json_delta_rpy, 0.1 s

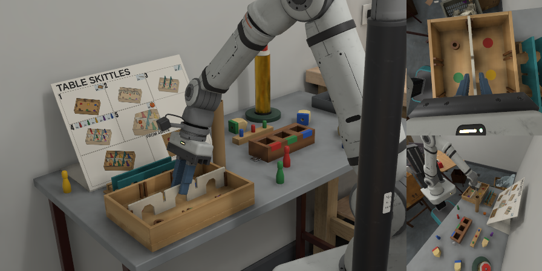R 441 281 64, -10 36 -93, 96 28 1, 22. Camera -613 614 641, 87 -33 -38, -37 -93 -5

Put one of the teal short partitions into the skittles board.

{"arm": {"position": {"x": 4.7, "y": 0.1, "z": 11.4}}}
